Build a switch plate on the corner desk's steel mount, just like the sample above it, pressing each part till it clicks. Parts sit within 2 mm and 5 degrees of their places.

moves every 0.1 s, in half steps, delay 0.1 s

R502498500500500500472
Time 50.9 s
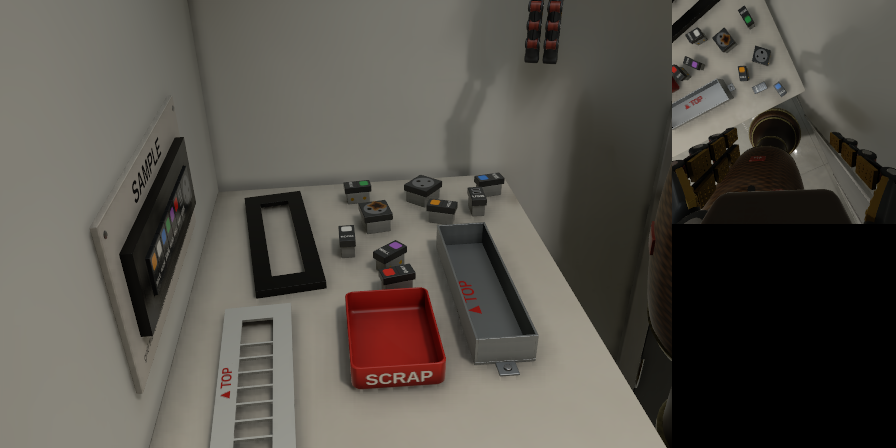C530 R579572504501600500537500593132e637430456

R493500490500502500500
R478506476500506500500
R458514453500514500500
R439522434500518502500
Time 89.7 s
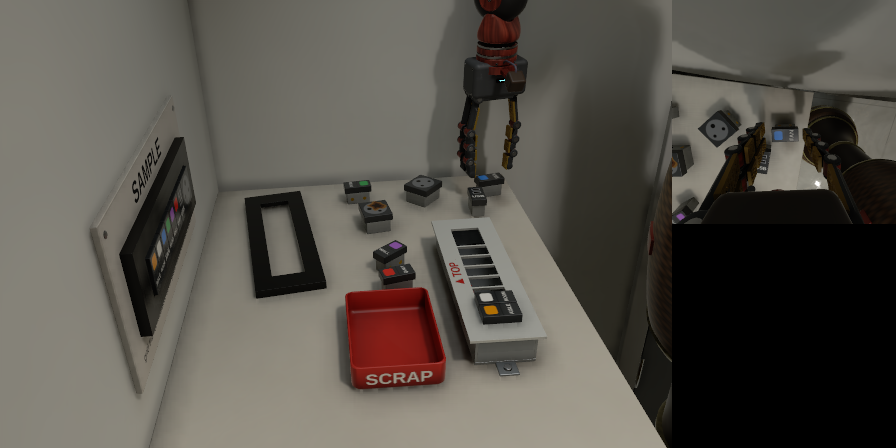C530 R561621510500600500598500521060e600458481

hold
R504508494
R507518489
R509522489
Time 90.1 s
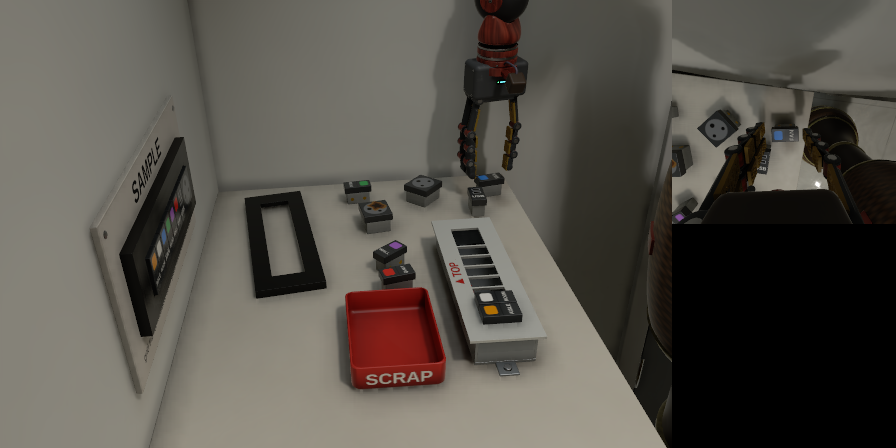C530 R561622509500600500598500521060e600458481

R504518496
R502510500
hold
hold
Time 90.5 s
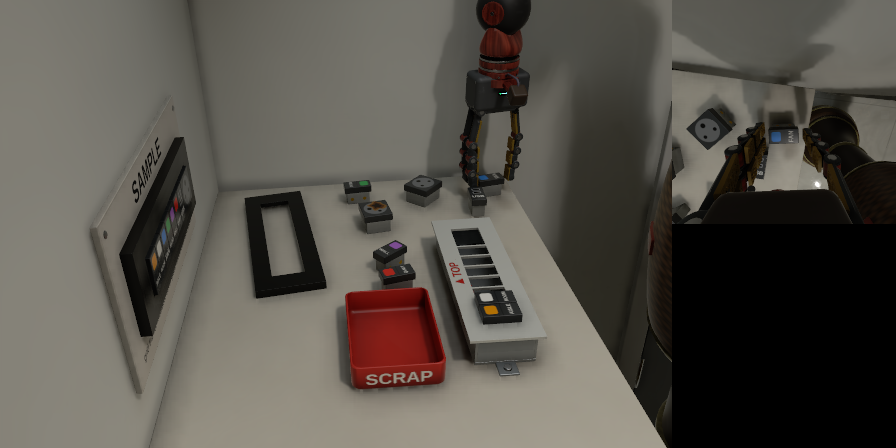C530 R562626508500600500598500521060e597461482

R502496498500500500472
hold
R502498500
hold
hold
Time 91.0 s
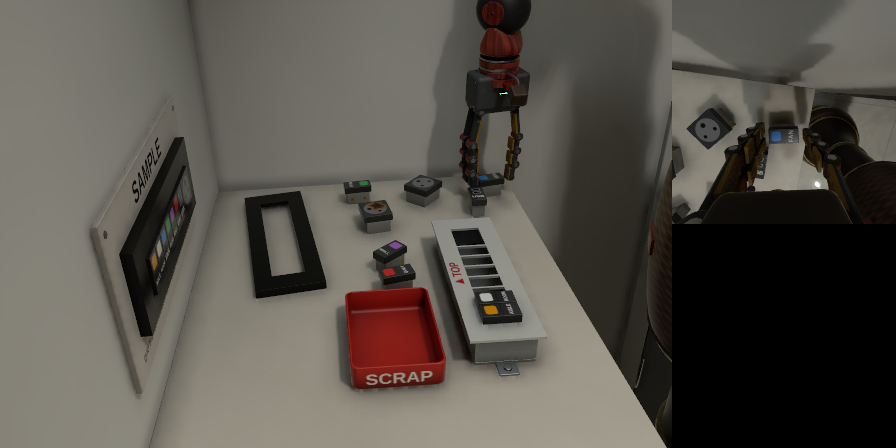C530 R562626508500600500598500521060e597461482

hold
hold
hold
hold
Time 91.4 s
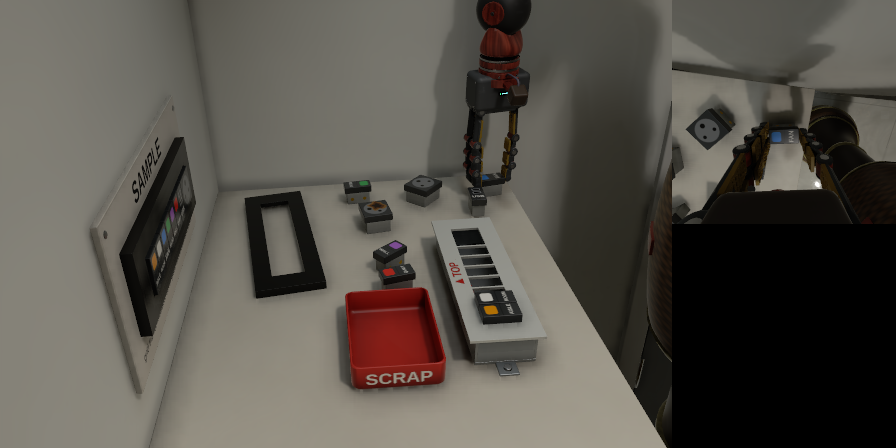C530 R562626508500600500598500521046e598461482

hold
hold
hold
R502474500
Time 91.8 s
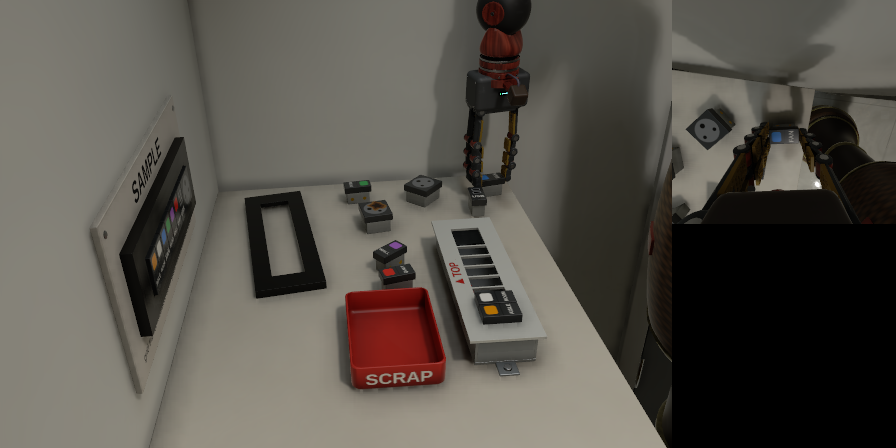C530 R562626508500600500598500521046e598461482

R500450498
R499424492
R498418476
R490432445498502500500
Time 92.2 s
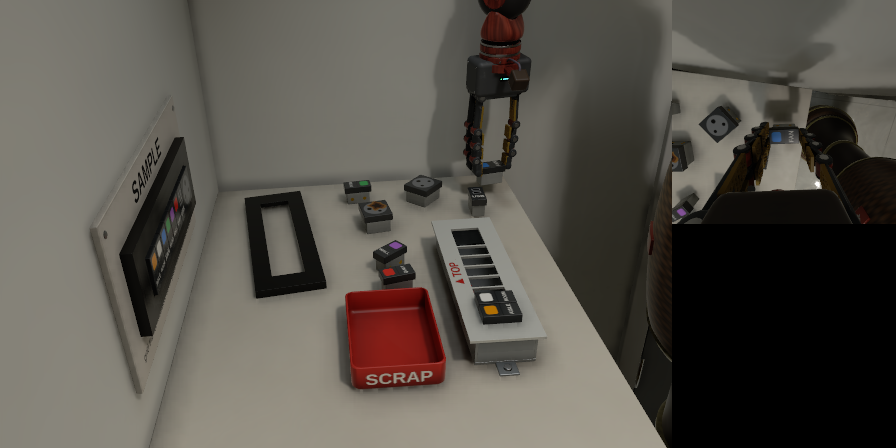C530 R562618508500600500598500521046e602455479

R483456411498506498500
R477480385498508498500
R475492376498508500500
R474498372498506500500
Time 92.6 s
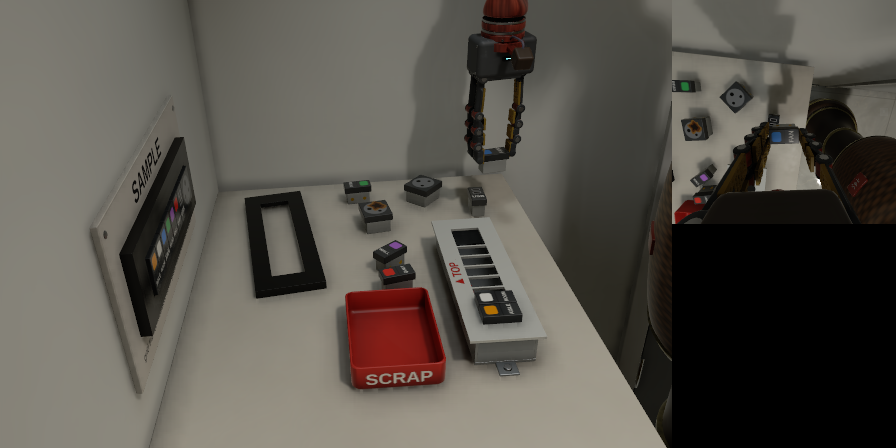C530 R559608493500600501598500518046e606448467

R476498371498508500500
R476498371496508500500
R476498371496508502500
R477498373496508502500
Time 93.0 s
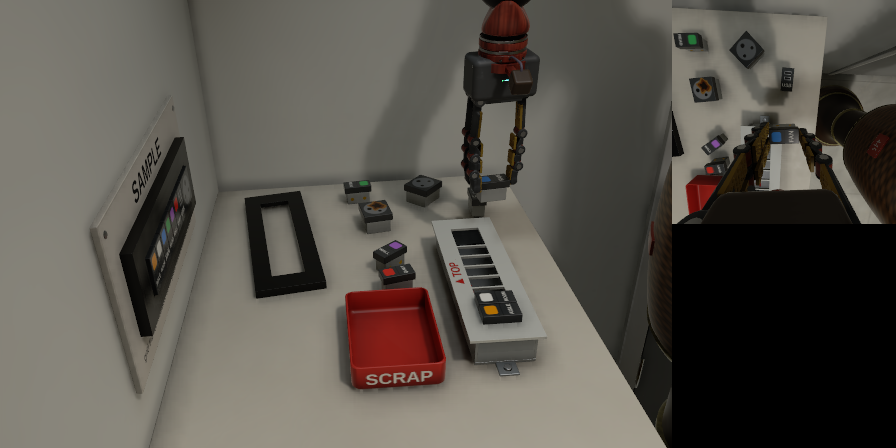C530 R553607467501600502599499513046e604447454

R477498373496508500500
R477498373496508500500
R477498375496508500500
R480500387496506500500
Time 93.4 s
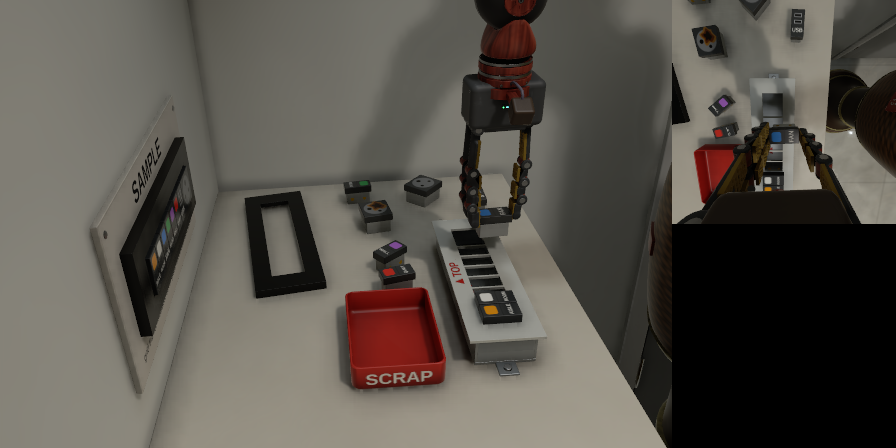C530 R548608442500600502600500507046e602448442

R485504405496506500500
R489510437
R495516464
R499514486
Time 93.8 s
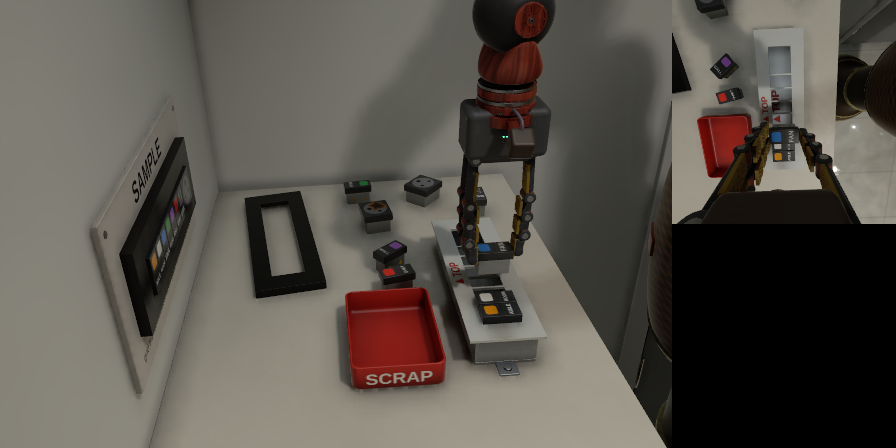C530 R544609423500600501600500504046e599450433

hold
hold
R504496500
hold
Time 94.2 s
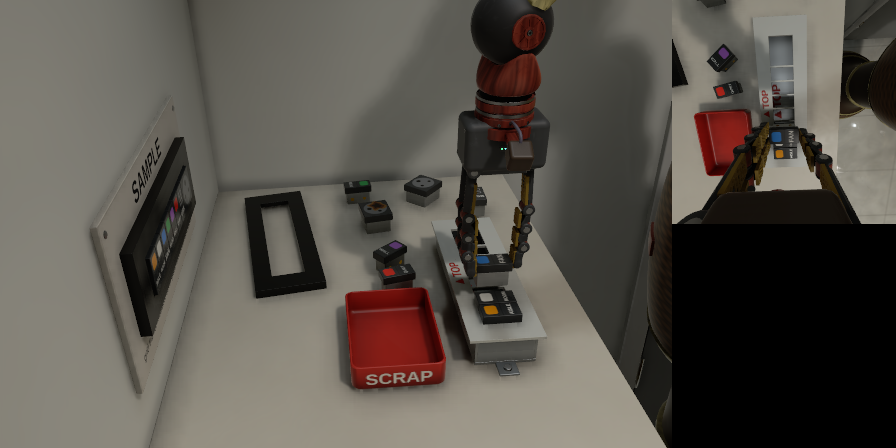C530 R543611421500600500600500503046e597451432

hold
hold
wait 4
R502502500
R502508500500502500500
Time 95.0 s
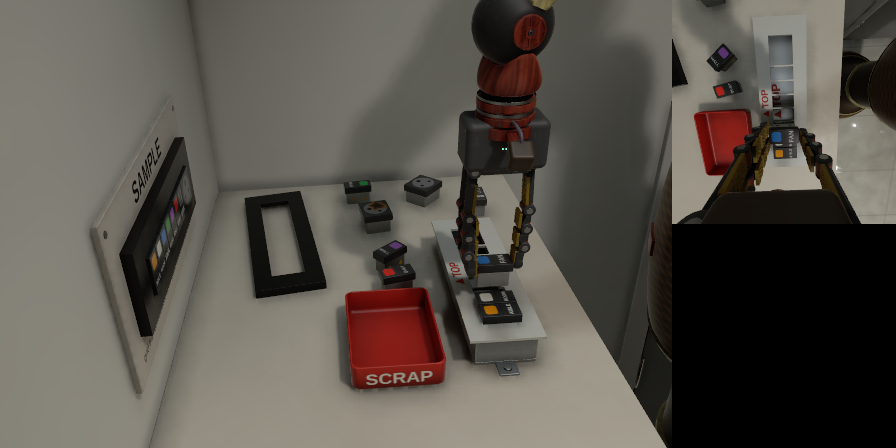C530 R543611421500600500600500503046e597451432

R502516500
R502520500
R500522500
R500524502
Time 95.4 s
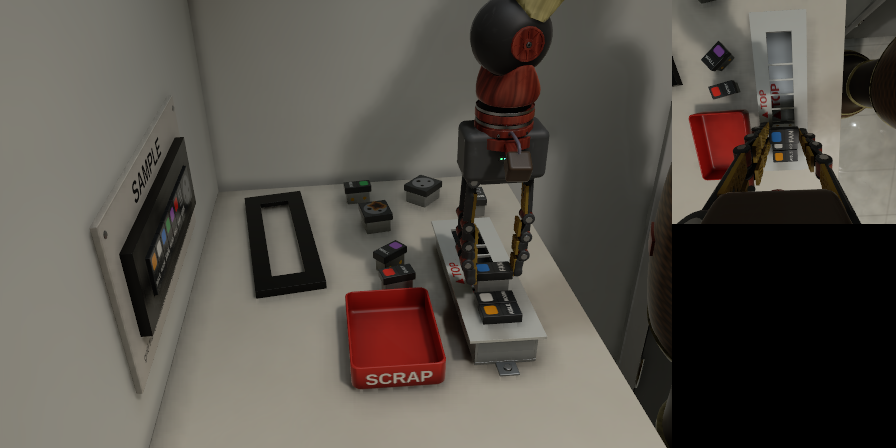C530 R543614420500600500600499502046e595453431

R502526502
R502526502
R502524502
R502520502
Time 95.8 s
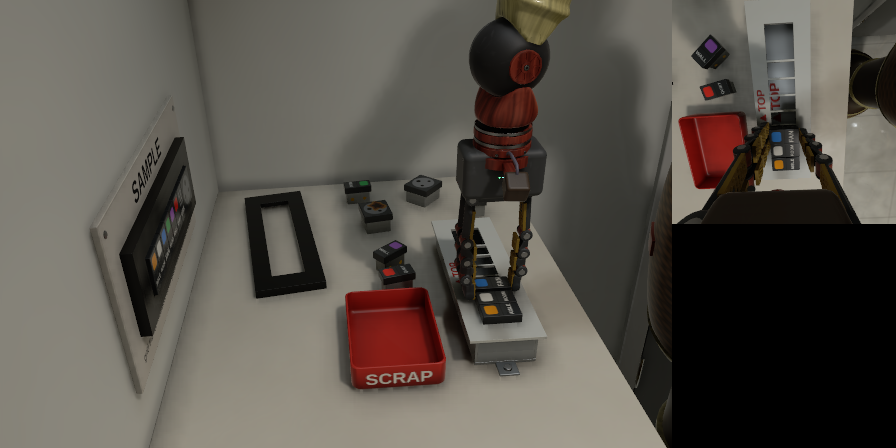C530 R543620420500600500600500503046e591457430

R502520502
hold
hold
R502508502
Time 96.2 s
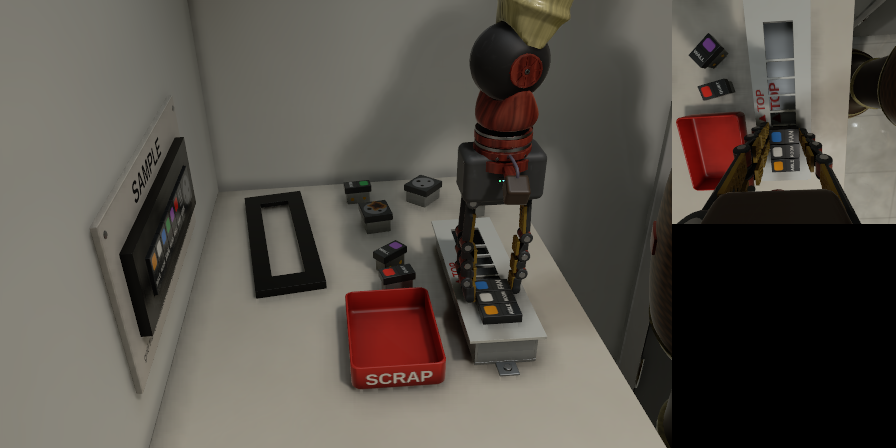C530 R543620420500600500600500502046e590458430

R502496500
hold
R502496500500500500514
hold
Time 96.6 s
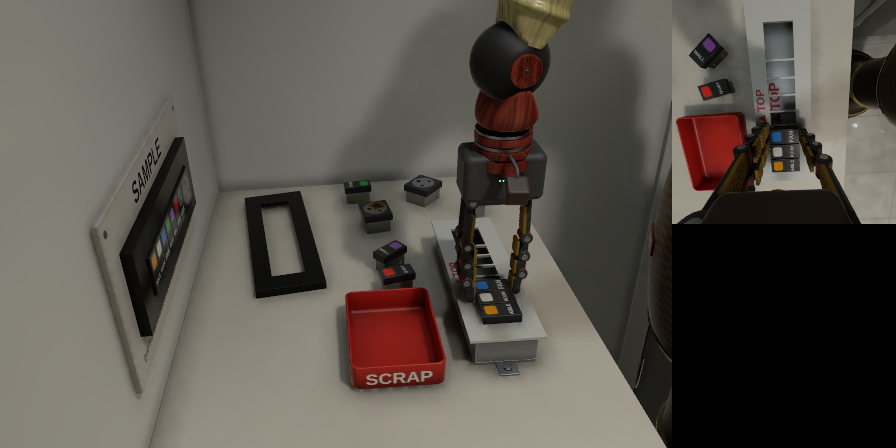C530 R543620420500600501600500502046e591457430

hold
hold
hold
R504498502
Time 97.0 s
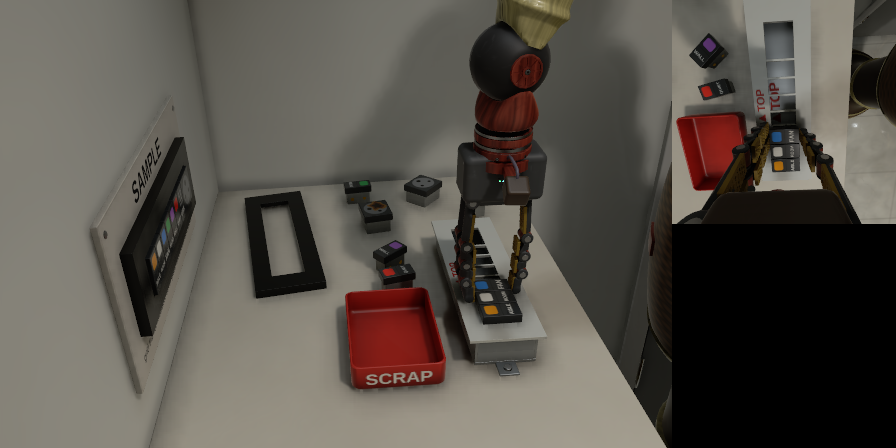C530 R543620420500600501600500502050e590457430

hold
hold
R502492502
R502476502
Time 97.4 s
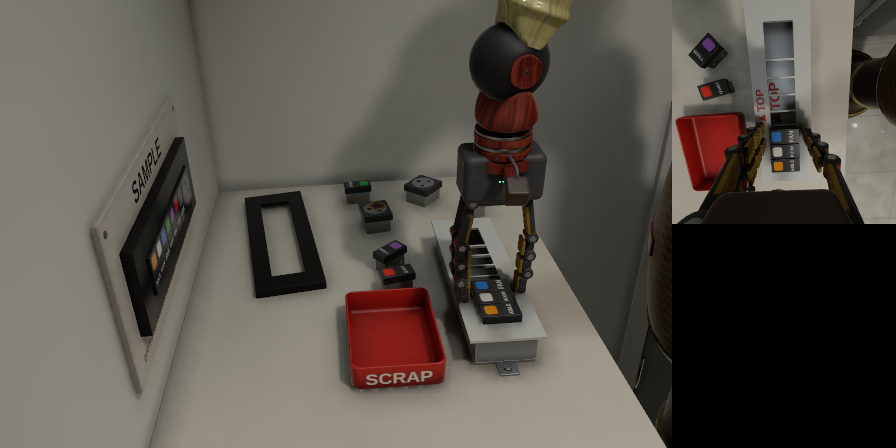C530 R543620420500600501600500502060e590457430

R499458508
R486450533500498502500
R473456564
R461474591500498500500
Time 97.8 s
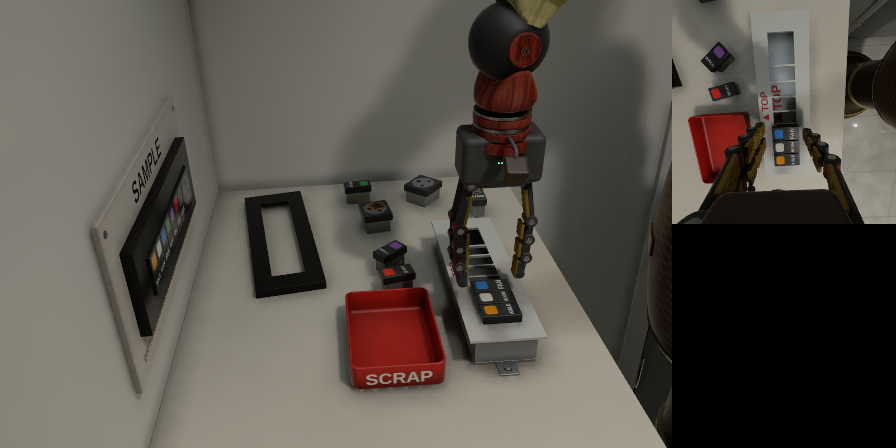C530 R542614423500600501600500503060e594453432

R452488606500496500500
R450498612
R450498612502496500500
R452496612502496500500
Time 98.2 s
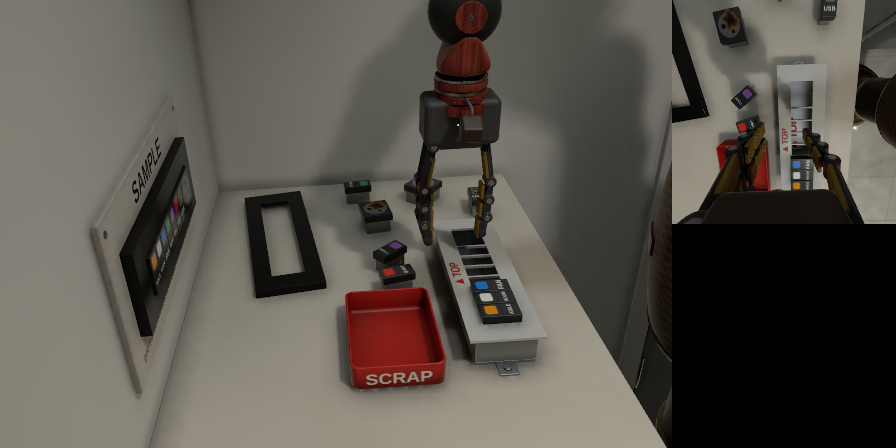C530 R533611443500600499600500505060e592454443

R452496612
R452496612502496502500
R450498612
R450496612502496500500
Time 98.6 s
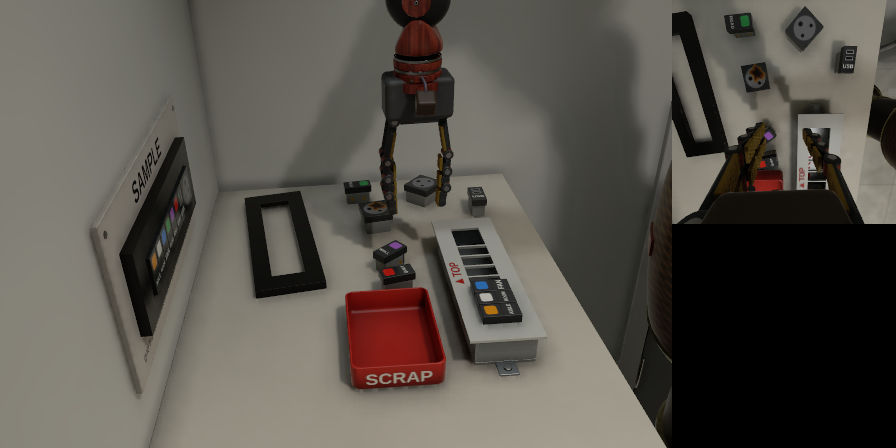C530 R523611465500600499600500507060e586457454

R450498612502496500500
R450498612502496502500
R450498610502496502500
R455500602
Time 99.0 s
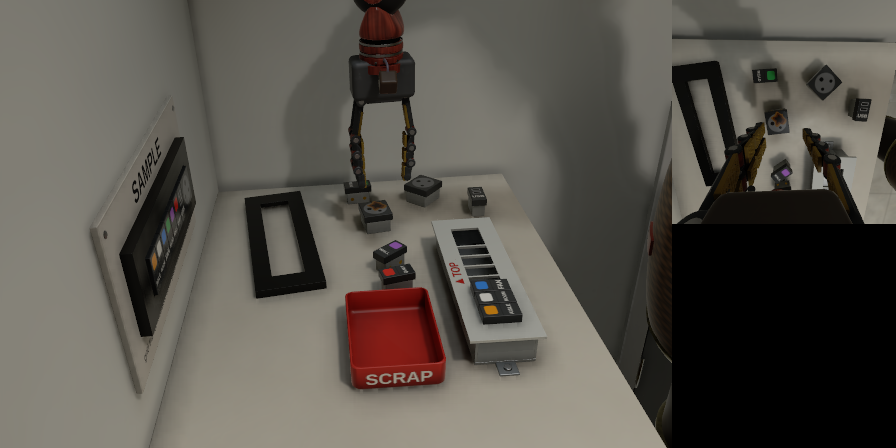C530 R512611487500600499599500510060e581463466

R461508589502498502500
R473526566502498502500
R483540541
R495542518
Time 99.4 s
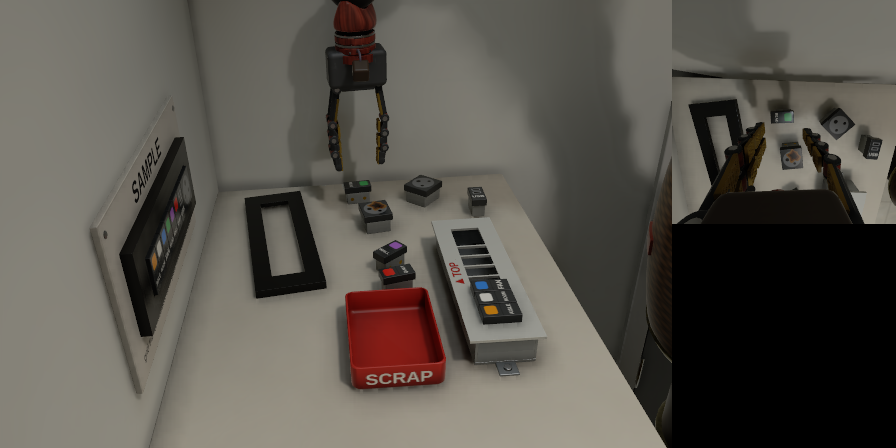C530 R504613506500600499599500512060e575471475

R500534506
R502516500
hold
R502496500
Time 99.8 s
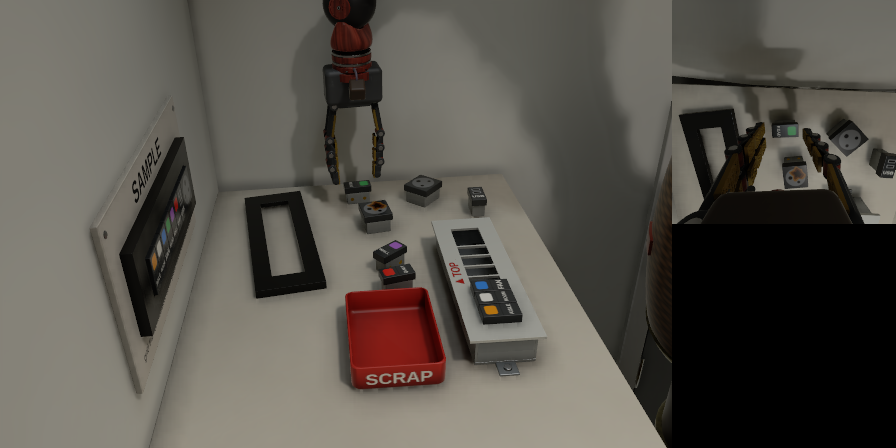C530 R503621508500600500599500512060e572476478

hold
hold
R502508502
R504518502
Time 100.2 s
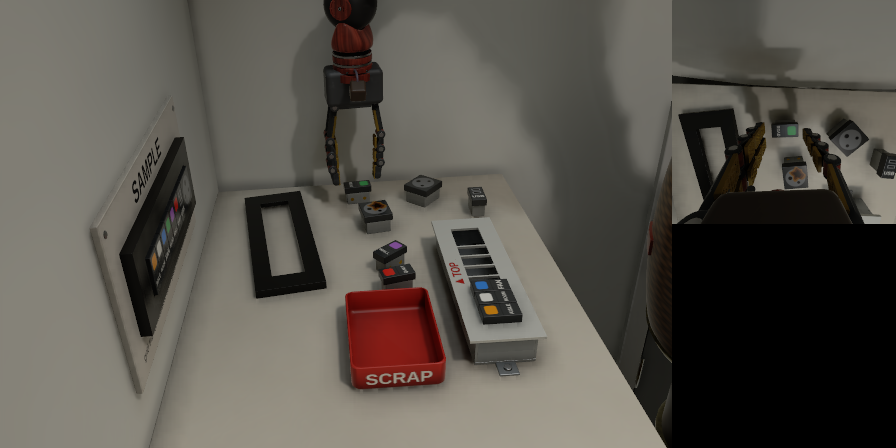C530 R503621508500600500599500512060e572476478

R504522502
R504516502
R504508500
hold
